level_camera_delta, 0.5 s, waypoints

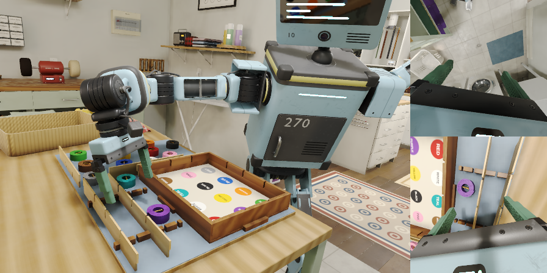R -145 296 566, 27 96 -3, -49 11 -87, 110. L 779 56 720, 0 100 0, 100 0 8, 110. Base. Camera 1278, 2 29 96, 100 -8 0

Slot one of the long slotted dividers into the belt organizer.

R477488473508530519500 L500500500 B500500500
